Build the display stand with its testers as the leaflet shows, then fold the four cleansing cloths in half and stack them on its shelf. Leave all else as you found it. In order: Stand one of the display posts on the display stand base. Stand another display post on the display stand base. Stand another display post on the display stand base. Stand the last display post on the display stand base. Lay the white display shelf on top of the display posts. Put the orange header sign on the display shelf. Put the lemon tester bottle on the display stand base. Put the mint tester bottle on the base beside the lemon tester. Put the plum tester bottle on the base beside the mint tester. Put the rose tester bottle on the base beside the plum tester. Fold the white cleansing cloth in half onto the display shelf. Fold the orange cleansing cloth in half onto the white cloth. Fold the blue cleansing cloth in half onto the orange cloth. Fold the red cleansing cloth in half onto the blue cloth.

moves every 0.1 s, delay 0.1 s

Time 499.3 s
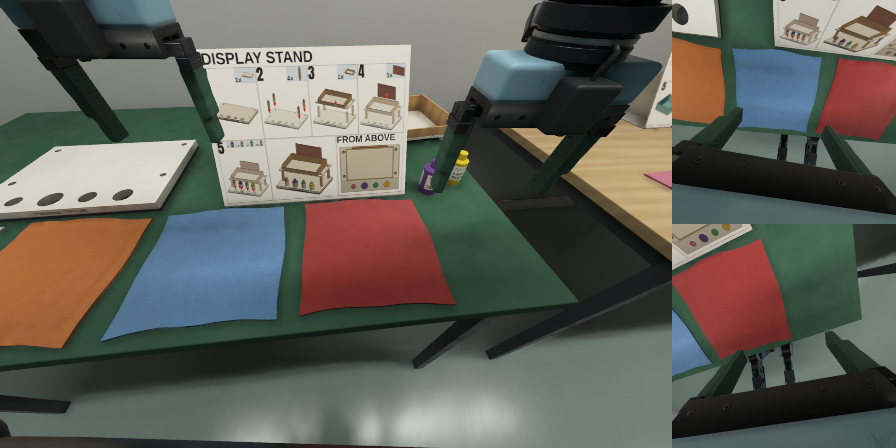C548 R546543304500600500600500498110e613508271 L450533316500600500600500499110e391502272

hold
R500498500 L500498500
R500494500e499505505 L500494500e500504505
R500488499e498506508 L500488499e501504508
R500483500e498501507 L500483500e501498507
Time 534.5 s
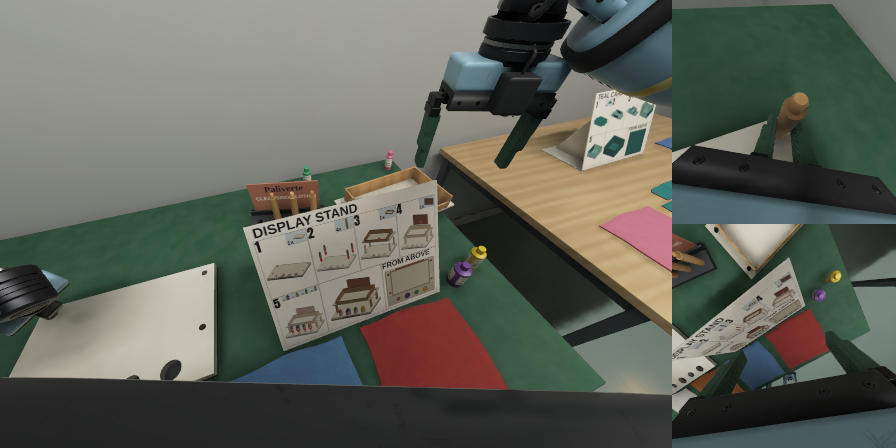C548 R547547323500600500600500498110e607526289 L330626299430570515520500598021e354547227

L499504497
L498504497
hold
L497504497
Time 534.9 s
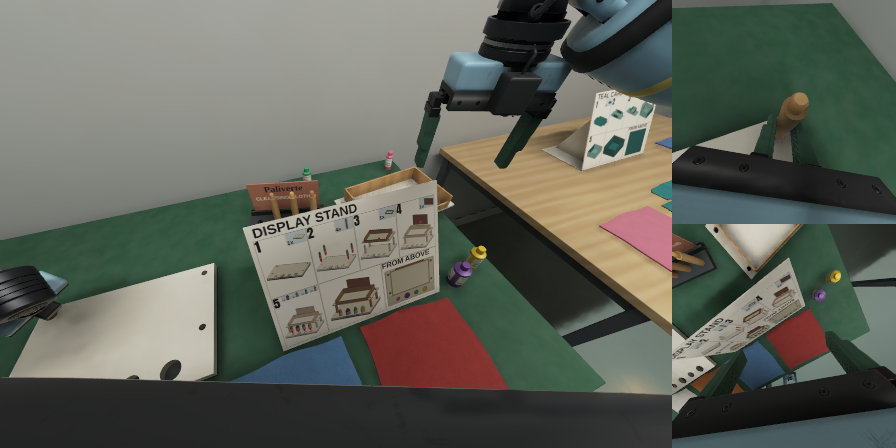C548 R547547323500600500600500498110e607526289 L330626299430570515521500598021e354546226

L496504498
L496503499
L498504499
hold
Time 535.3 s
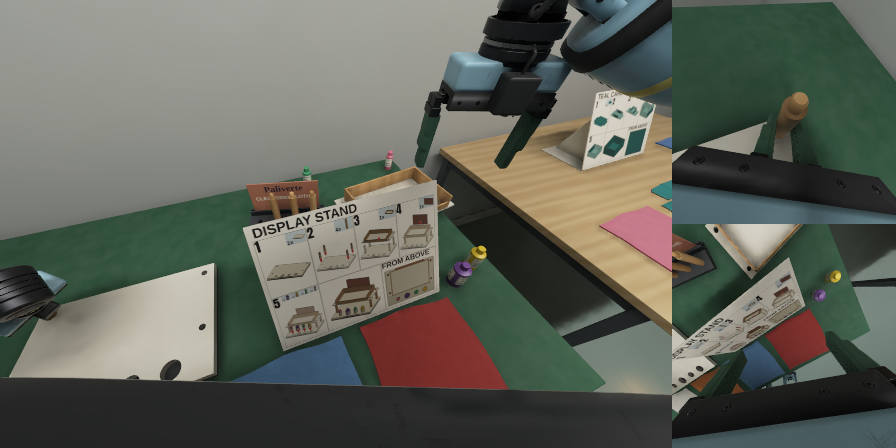C548 R547547323500600500600500498110e607526289 L329626299431570515521500598021e354546226

L499504500
hold
L498503499
L499504500500502499500
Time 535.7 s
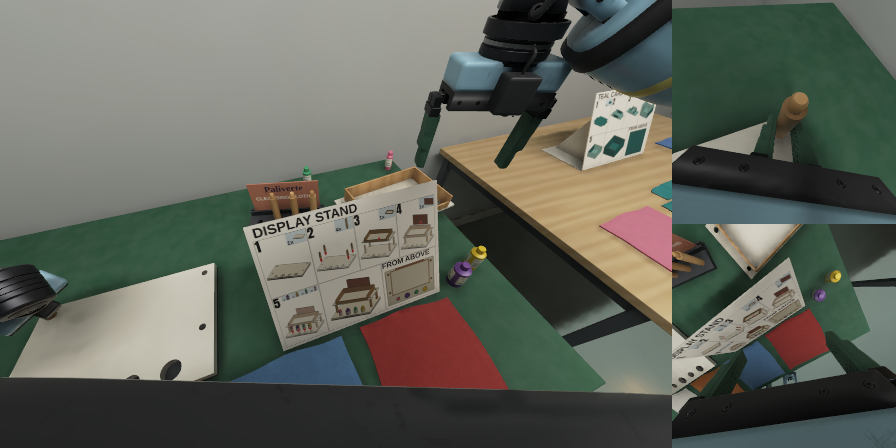C548 R547547323500600500600500498110e607526289 L329626299430570514520500598021e354547227

hold
L500503500500499500500
L499503500499496500500
L500504500
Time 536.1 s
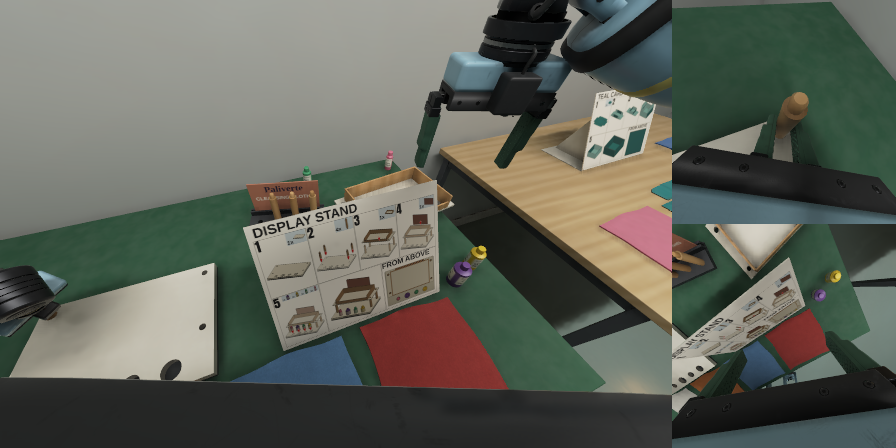C548 R547547323500600500600500498110e607526289 L329626299430570514520500598021e354547227

L500504500500501499500
L500503500500504499500
hold
L499504500500500499500
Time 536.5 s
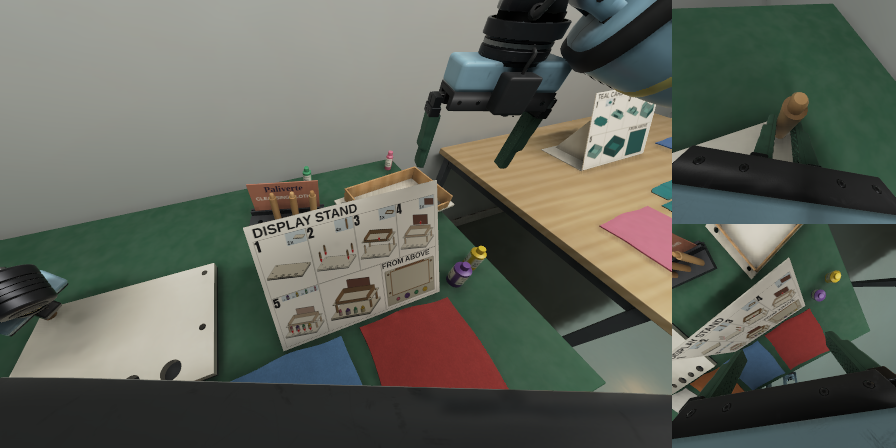C548 R547547323500600500600500498110e607526289 L329626299430570515521500598021e354546227

L500504500500497499500
hold
L500504501
L500503501500503499500
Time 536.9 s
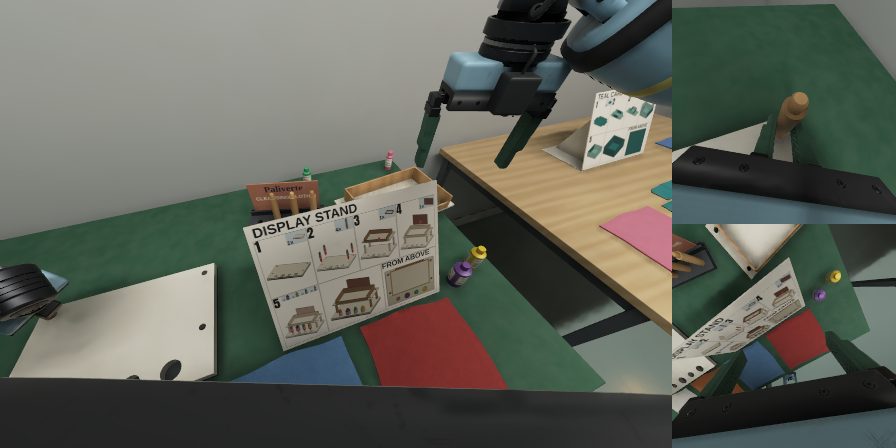C548 R547547323500600500600500498110e607526289 L329626299430570513519500598021e354547227

hold
L500504501
L501504501499498499500
L501504501500497499500
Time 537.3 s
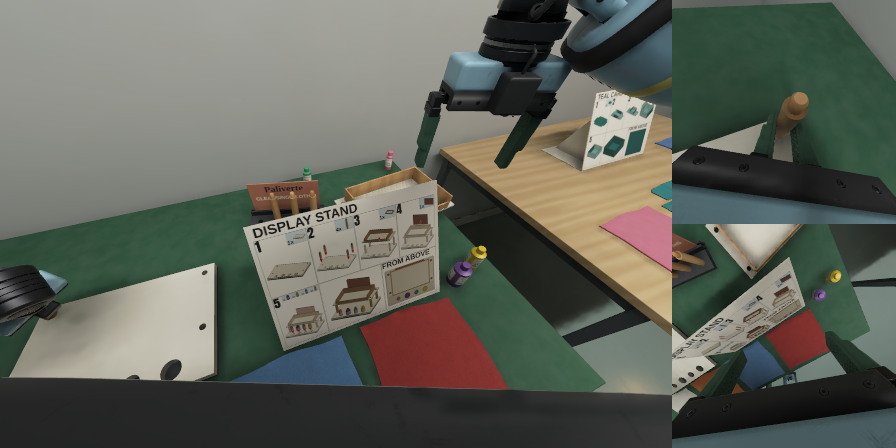C548 R547547323500600500600500498110e607526289 L329626299430570515521500598021e354547228

L501503501500499499500
L501504501500503499500
L502504501500504499500
L502503500
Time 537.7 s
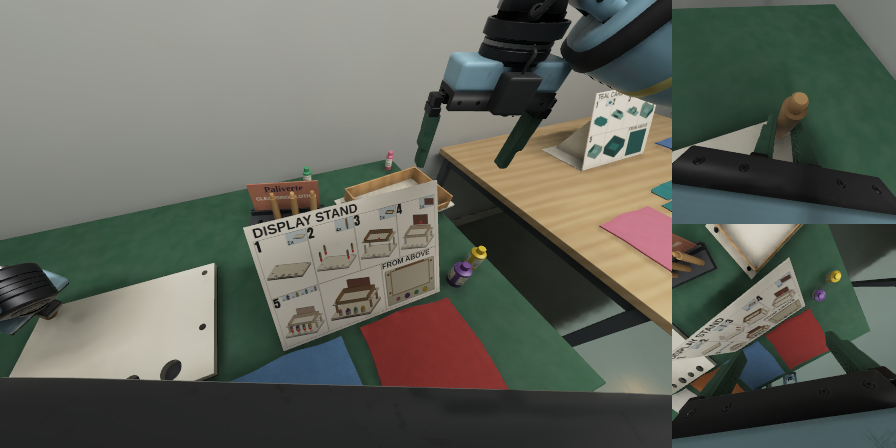C548 R547547323500600500600500498110e607526289 L329626299430570514520500598021e354547227

L502504499500499498500
L502504499499497498500
hold
L501504499500501499500
